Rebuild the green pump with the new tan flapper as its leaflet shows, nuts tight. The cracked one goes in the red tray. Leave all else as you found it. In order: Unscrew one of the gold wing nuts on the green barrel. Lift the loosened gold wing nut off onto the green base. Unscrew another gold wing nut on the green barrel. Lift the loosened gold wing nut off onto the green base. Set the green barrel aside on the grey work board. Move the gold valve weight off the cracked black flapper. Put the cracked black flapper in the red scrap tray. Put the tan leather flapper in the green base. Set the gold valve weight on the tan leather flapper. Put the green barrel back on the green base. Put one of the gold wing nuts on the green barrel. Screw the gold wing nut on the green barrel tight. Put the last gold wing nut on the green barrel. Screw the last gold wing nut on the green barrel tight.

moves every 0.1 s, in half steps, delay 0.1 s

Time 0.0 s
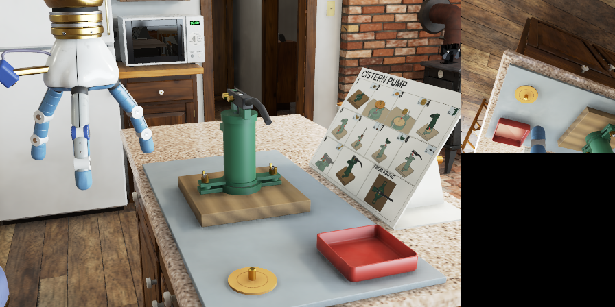C518 R452552409500600500485500599142t500418647i571541647m429541647e376496436

hold
R500494500
R500480500e500482500
R500464500e500464500
R500452500e500454500
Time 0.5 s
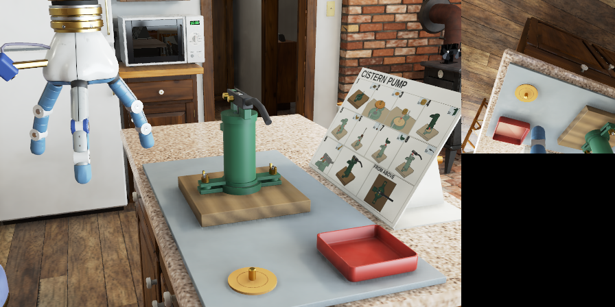C518 R452548409500600500485500599142t500418647i571541647m429541647e376492436

R500446500e502456500
R500452500e500458500
R500460500e500458500
R500464500e500458500
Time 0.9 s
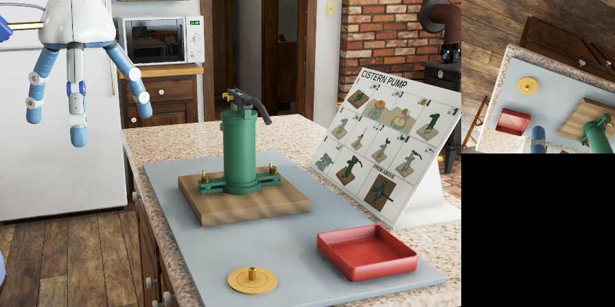C518 R452537409500600500485500599142t500418647i571541647m429541647e376483436

R500472500e500458500
R500486500
hold
hold
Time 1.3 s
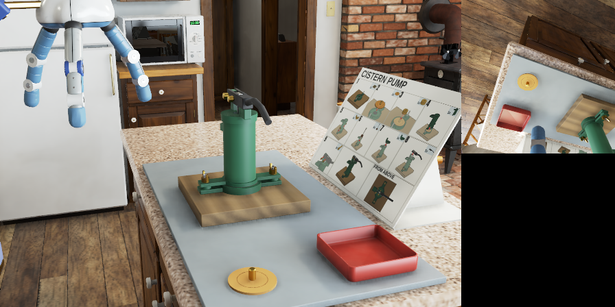C518 R452534409500600500485500599142t500418647i571541647m429541647e376477436

hold
hold
hold
B505502502
B512505505
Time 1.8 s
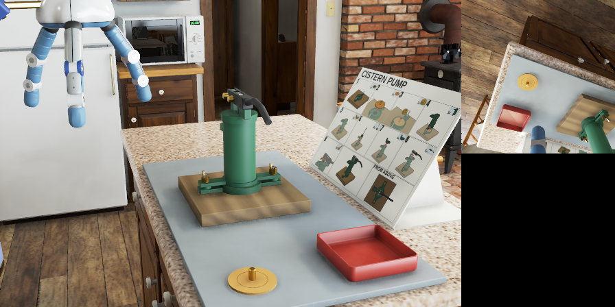C518 R452534409500600500485500599142t500418647i571541647m429541647e376478436

B520508509
B527511512
B534513514
B539515516
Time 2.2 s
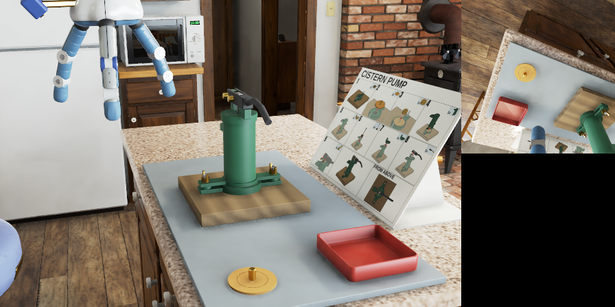C518 R464534419500600500482500598142t500418647i571541647m429541647e386478443

B542517518
B543518519
B543518518
B542517517
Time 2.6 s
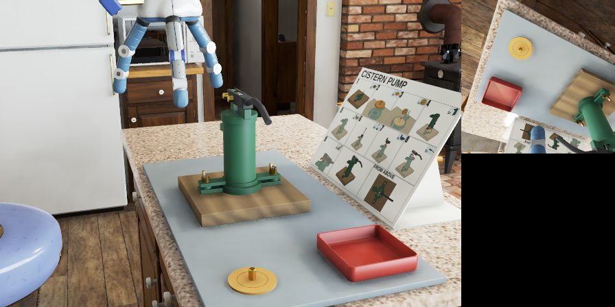C518 R481534436500600500476500597142t500418647i571541647m429541647e402478456

B539515517
B534513515
B528511512
B521508508
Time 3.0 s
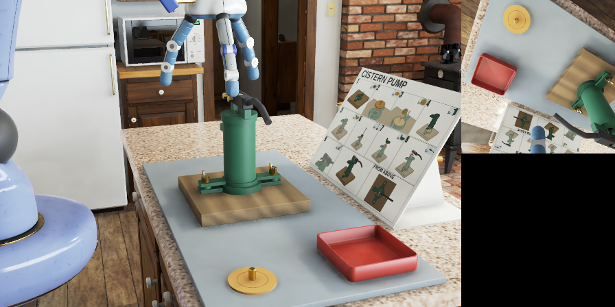C518 R495534450500600500472500596142t500418647i571541647m429541647e415478466

B513505505
hold
hold
hold
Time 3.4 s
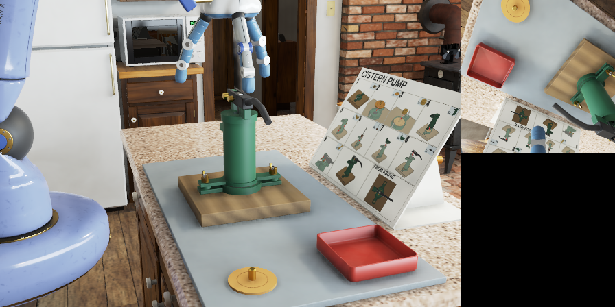C518 R497534453500600500471500596142t500418647i571541647m429541647e418478469

hold
hold
hold
R490514527498496500500t500501500i499500500m501500500
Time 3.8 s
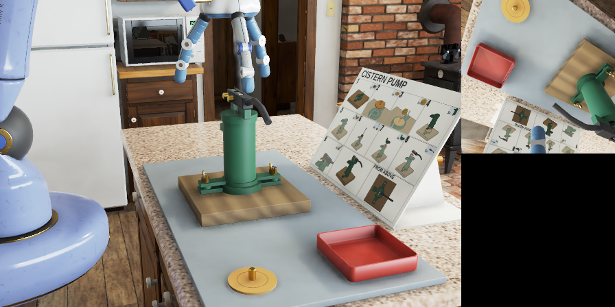C518 R497534453500600500471500596142t500418647i571541647m429541647e418478469

R481530556494494497500t500507500i494497500m506497500
R474542579492492497500t500512500i490494500m510494500
R472546591492490497500t500511500i491494500m509494500
R471550597490488496500t500508499i491495499m509495499
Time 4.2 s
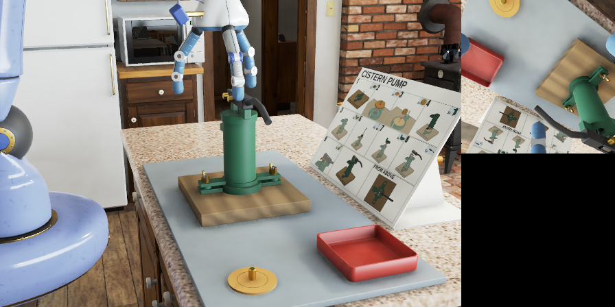C518 R492542468502600495466505594125t500430647i561535647m439535647e410476469

R469552598491488495500t500506500i491495500m509495500
R467552598493490495500t500505500i490495500m510495500
R467550598492490497500t500506500i490494500m510494500
R469550598492488497500t500507500i490494500m510494500
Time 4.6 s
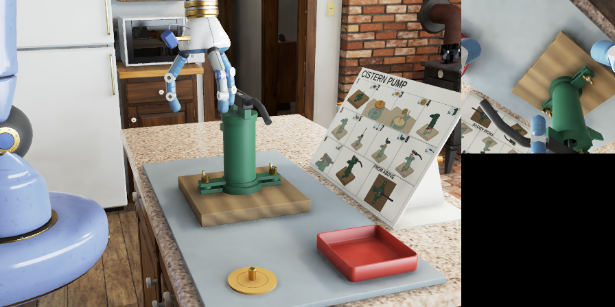C518 R485553488506599488459513590102t500437647i549529647m451529647e406475470

R469552596493488495500t500508500i490494500m510494500
R467552596493490495500t500508500i490494500m510494500
R467552596492490497500t500508500i490494500m510494500
R469552598492488497500t500508500i496497500m504497500
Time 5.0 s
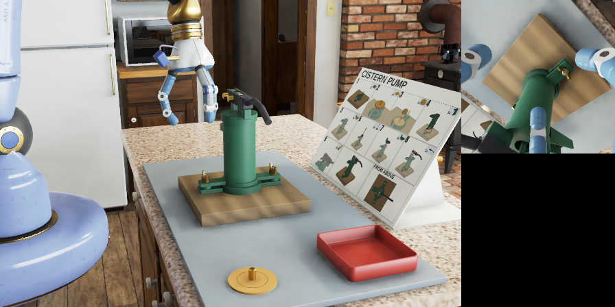C518 R479563506510598483453520586080t500446647i539523647m461523647e408476474

R471552597492488497500t500509500i495497500m505497500
R480562588493490495500t500512500
R492574576494492497500t500504499i493496498m507496498
R516586553498494498500t500514497i480489493m520489493
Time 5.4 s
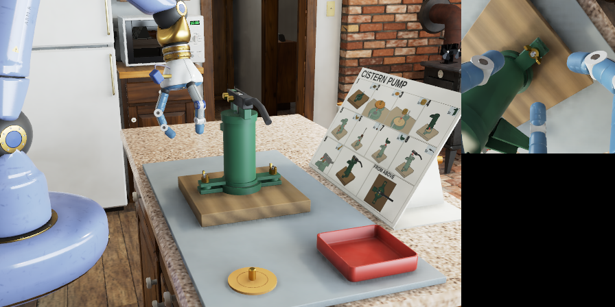C518 R474578527515596477447528580061t500459647i532518646m468518646e416480489

R534590531t500503500i501501500m499501500
R536578514
R530558505e527524537
R518530501
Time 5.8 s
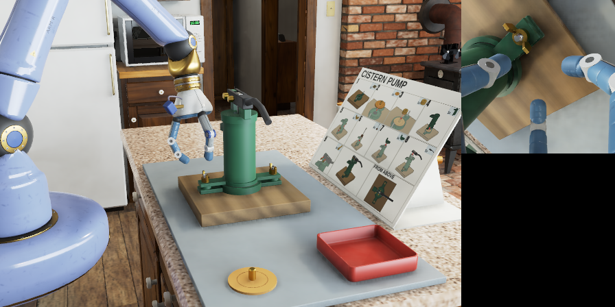C518 R480594532515596477446527579058t500463646i531518646m469518646e424487500

hold
hold
hold
R500500500
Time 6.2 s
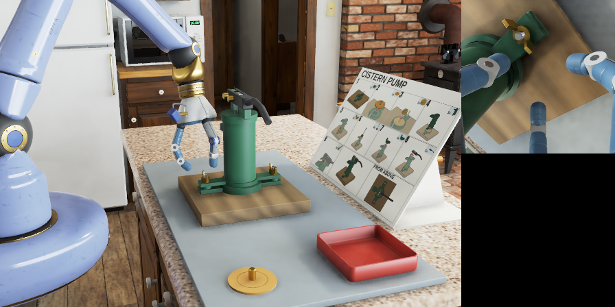C518 R481595532516596478446527580060t500462646i533519646m467519646e425487500

hold
R494510501
R487528504
R473530506
R459516504
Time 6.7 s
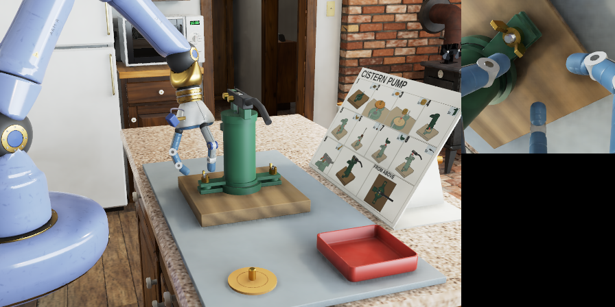C518 R478600533515596477446527580060t500462646i533519646m467519646e425488502

R455502489
R461500464
R484500449
R514498448
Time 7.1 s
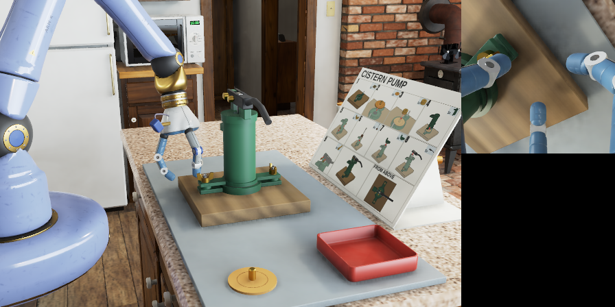C518 R471600528516596478446527579059t500464646i533519646m467519646e421484498

R537498467
R549500497t500497501
R544500527498500500500t500496501
R531498549t500496501
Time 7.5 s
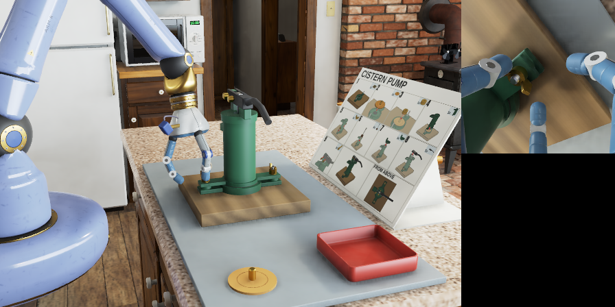C518 R480600526515596477446527580060t500462647i533519646m467519646e425486499

R506498554
R477500545
R456500522t500503499
R451498492t500504499
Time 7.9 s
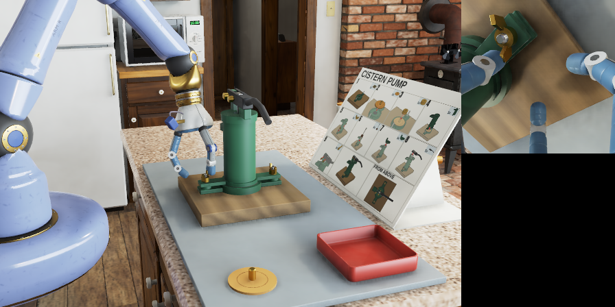C518 R477600534516596477446528579063t500458647i533519646m467519646e424488502

R461498466t500505499
R478498446t500505499
R504500446
R532500460t500499500
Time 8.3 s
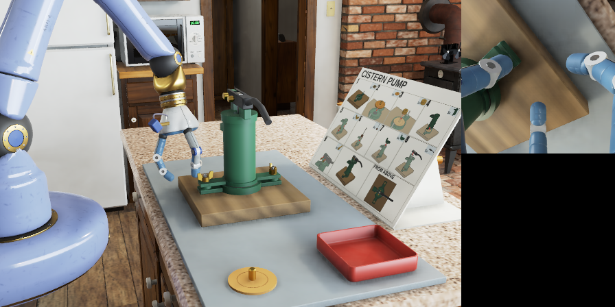C518 R471600527516596477446528579058t500466646i533519646m467519646e421485498

R546500489t500496501
R548500520t500495501
R534498542t500495501
R512498556t500496501
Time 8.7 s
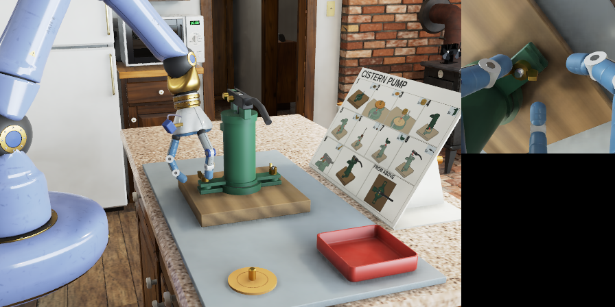C518 R481600528515596477446528580061t500461647i533519646m467519646e426487499

R484500550
R461500528t500502500
R454498499t500504499
R456498473t500505499
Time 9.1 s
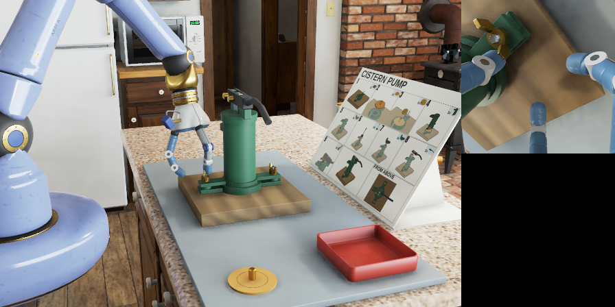C518 R476600534516596477446528579063t500458647i533519646m467519646e425488502

R473500453t500505499
R497500443t500503500
R523498455
R544498480t500497501
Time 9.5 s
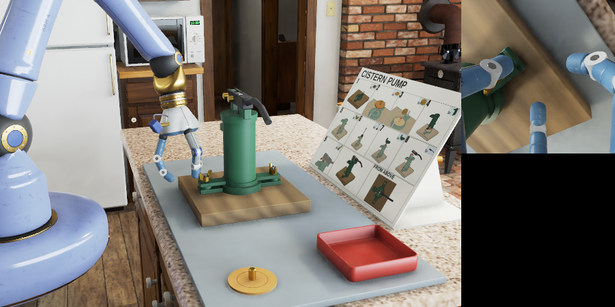C518 R472600525516596477446528579057t500466646i533519646m467519646e421484497

R549500512
R541500537t500495501e521522532
R518500551t500495501
R491500555
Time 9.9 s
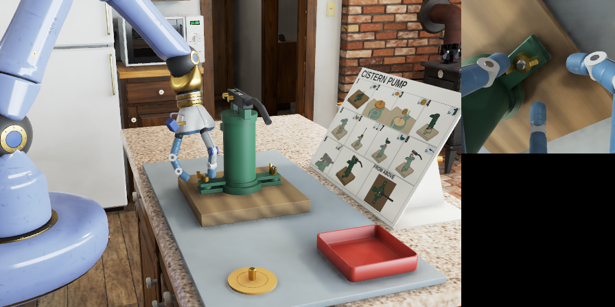C518 R481599528515596477446528580061t500461647i533519646m467519646e425487499

R468498536
R452498509t500503499
R455498479t500504499
R466500456t500505499
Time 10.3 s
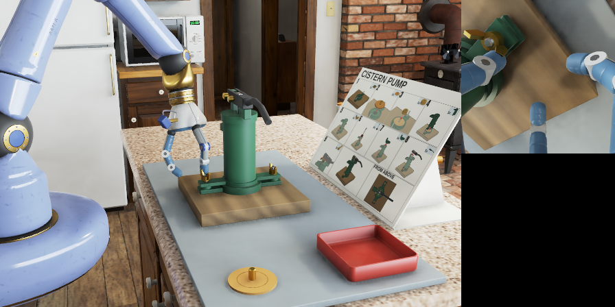C518 R473599533516596477446528579061t500460647i533519646m467519646e422486501

R490500446
R518498450
R539498472
R548500501t500496501
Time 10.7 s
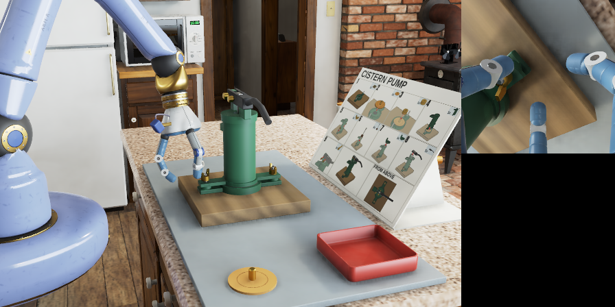C518 R474599524516596477446528579058t500466646i533519646m467519646e421484496

R542500531t500496501
R527500551t500496501
R502500551t500498500
R474498536
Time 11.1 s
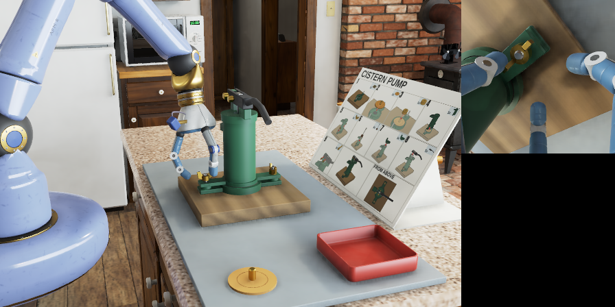C518 R481599530515596477446528580062t500459647i533519646m467519646e426487500

R465498517t500503499
Rt500505499
R492500501
Rt500502500
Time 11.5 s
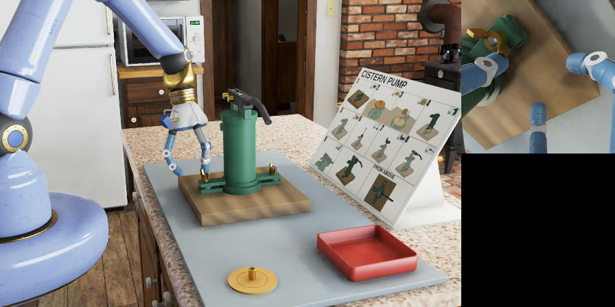C518 R476599534516596477446528579060t500462646i533519646m467519646e424487502

hold
R505498497502496500500t500503500i497498500m503498500
R519500483510478504500t500508500i492495500m508495500
R532498466515462506500t500512500i490494500m510494500
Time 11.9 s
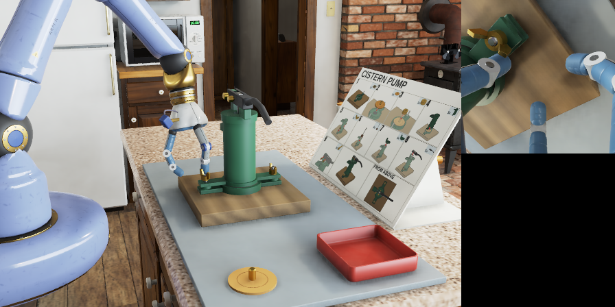C518 R478599533516597481440525576053t500466646i530517646m470517646e424486499

R530496452517456507500t500512500i490494500m510494500
R520494446517456507500t500512500i490494500m510494500
R507498453517456507500t500512500i490494500m510494500
R500500464516460504500t500510500i490494500m510494500
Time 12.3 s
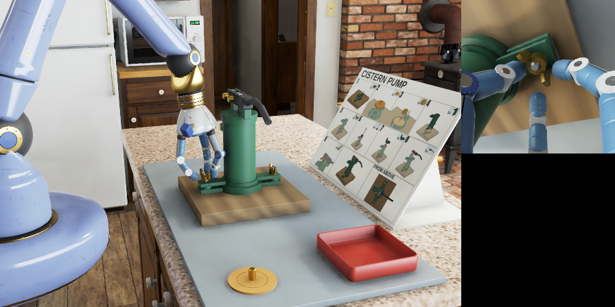C518 R482599523515599498418513556023t500482647i518510647m482510647e425482487

R497500481510478504500t500502499i496498498m504498498
R497500493t500504497i495496496m505497496
Rt500505496i494495495m506497495
R498500498500500500500t500506496i494495496m507498496
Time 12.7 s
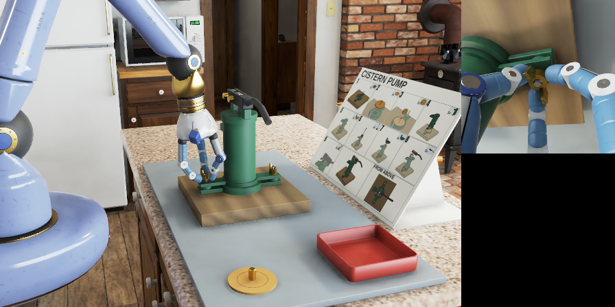C518 R482599521513599504413510548014t500485646i513508645m487506644e425481483

Rt500506497i495495497m506498498
Rt500507498i494494497
Rm507498498
R498496500m507498497
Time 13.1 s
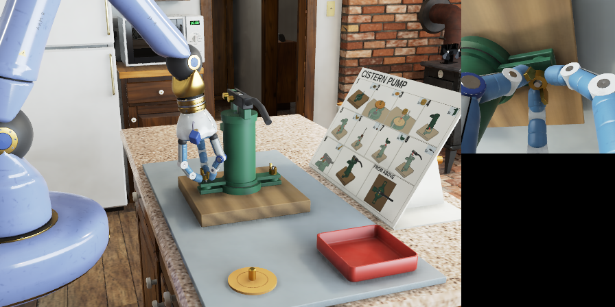C518 R482599521513599504413510547014t500485646i513508645m487506645e425481483

R498488500
R498480498
R498474498t500507496i494493496m506498497
R502474490500502502500
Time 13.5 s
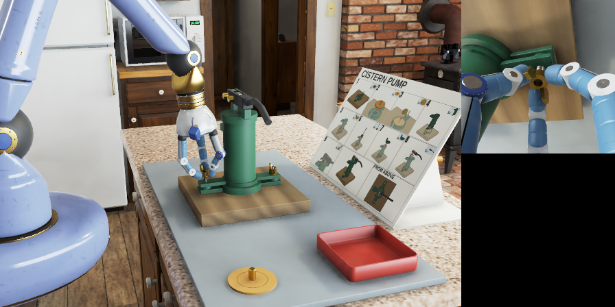C518 R482595521513599504413510548013t500485646i513508646m488507645e423480482

R507480467499510506500t500504498i496494497m503499499
R513488443498520510500i496494497m501499499
R516500424498530516500
R514514421498532516500
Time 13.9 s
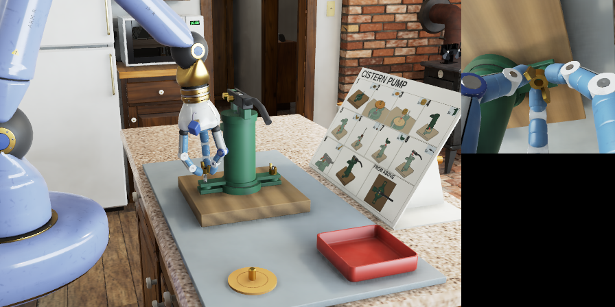C518 R484593510507600502419504559014t500485646i514508646m488507645e423480479

R512528437498526514500m502499500
R506538458499516508500
R503544480497508504500
R501542496e524514518
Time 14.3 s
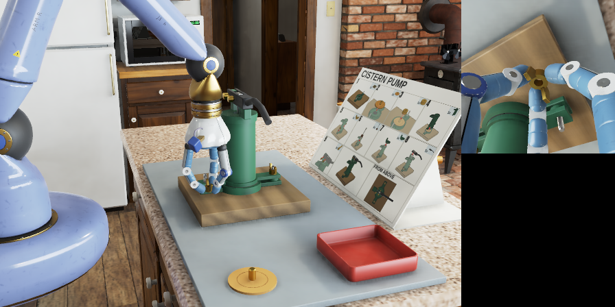C518 R485600500500600500428500569014t500485646i514508646m488507645e430482478

R500534502t500506497i494494496m503498498
R500524500t500504498i496495497m502499499
hold
hold
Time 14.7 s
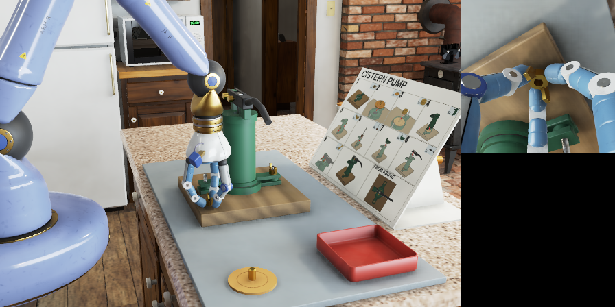C518 R485606500500600500428500569014t500485646i514508645m488507645e433484481

Rm501499499
hold
R500500500t500503499i497496499m501500500
Rt500501500i499499500m501500500
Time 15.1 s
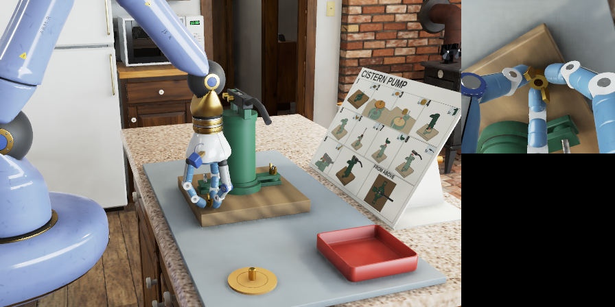C518 R485606501500600500428500569014t500485646i514508645m488507645e433484481

Rt500499500i501500500m500501500
Rt500498500i501501500m499501500
Rt500498500i502501500m498501500
Rt500497500i503501500m497502500
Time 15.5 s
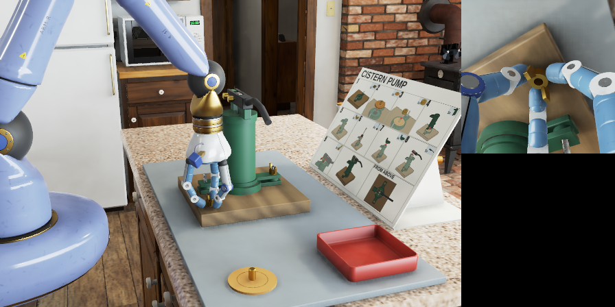C518 R485606501500600500428500569018t500483646i516509646m487507645e433484481

R500492500t500492500i507504500m493504500
R500470500t500484500i514508500m488507501
R498444500500508500500t500482500i516510500m484509501
R492424499502526498500t500488501i511507501m487508501
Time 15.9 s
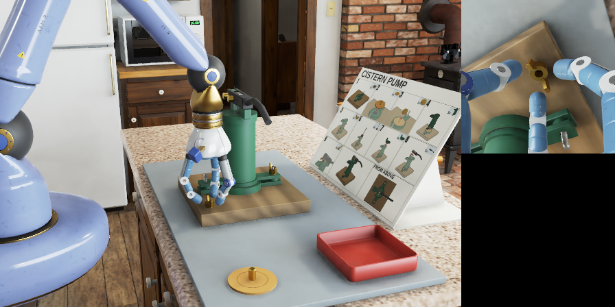C518 R485600501500600500429500571046t500468646i528516646m475514646e429482479

R486412498503546496500
R483396495503564496500
R482388497505574497500
R490392500505578497500
